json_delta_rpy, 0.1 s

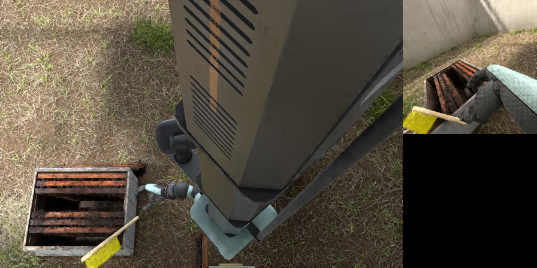R 385 171 441, -2 80 -60, 100 -3 -6, 54, tips 15 14 124, 24 82 125, 5 83 125, -14 82 121, -35 82 109. Base. Camera -94 161 2261, 29 -22 -93, -65 -76 -2

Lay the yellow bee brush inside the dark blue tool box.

{"arm": {"position": {"x": -1.5, "y": 2.5, "z": -19.2}, "rotation": {"roll": -0.6, "pitch": -0.1, "yaw": -1.7}, "grip": 0.53, "thumb": {"thumb_x": 0.3, "thumb_y": 2.9, "thumb_z": -0.1}, "index": {"index_x": -0.2, "index_y": -2.9, "index_z": -0.3}, "middle": {"middle_x": 0.0, "middle_y": -2.1, "middle_z": -0.3}, "ring": {"ring_x": 0.2, "ring_y": -2.3, "ring_z": 0.0}, "little": {"little_x": -0.4, "little_y": -1.7, "little_z": 0.1}}}
